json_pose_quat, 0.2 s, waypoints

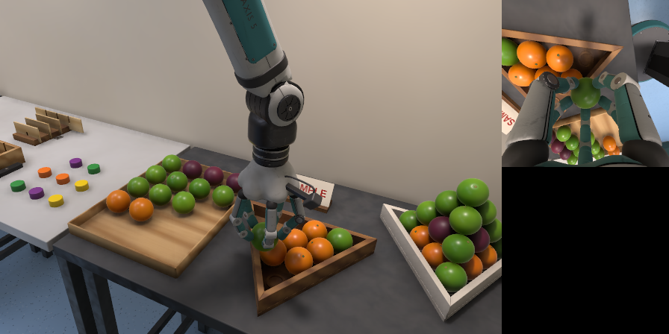R 575 -73 963, 0 0 -100, -61 79 0, 44, tips 0 -30 147, 30 -9 147, 18 24 147, -18 24 147, -28 -9 146. Base. Camera 194 -467 1404, 57 66 -49, 77 -64 4
{"arm": {"position": [0.575, -0.073, 0.963], "rotation": [0.000, -0.323, 0.946, 0.002], "gripper": 0.044, "thumb": [0.000, -0.030, 0.147], "index": [0.030, -0.009, 0.147], "middle": [0.018, 0.024, 0.147], "ring": [-0.018, 0.024, 0.147], "little": [-0.028, -0.009, 0.146]}, "base": [0.000, 0.000, 0.000]}

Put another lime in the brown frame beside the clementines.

{"arm": {"position": [0.574, -0.105, 0.950], "rotation": [0.002, -0.352, 0.936, -0.001], "gripper": 0.030, "thumb": [0.000, -0.019, 0.142], "index": [0.013, -0.005, 0.140], "middle": [0.009, 0.011, 0.140], "ring": [-0.008, 0.012, 0.140], "little": [-0.016, -0.005, 0.141]}}
